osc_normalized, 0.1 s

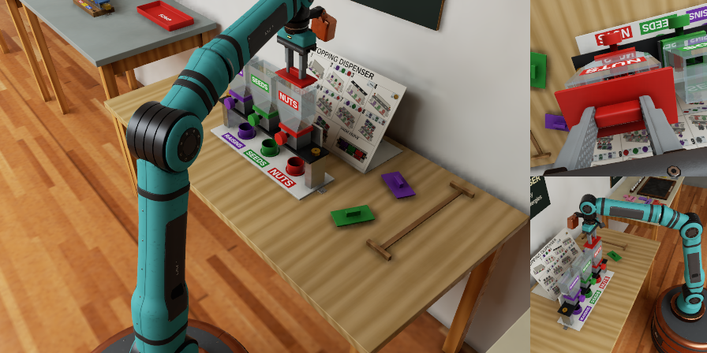R 691 287 365, 0 0 -100, -6 100 0, 43. Base. Camera -52 -683 1000, 41 65 -64, 82 -56 -4

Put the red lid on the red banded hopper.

[0.000, 0.000, -0.013, 0.005, -0.011, -0.014, 0.40, 0.000, 0.000, 0.000]
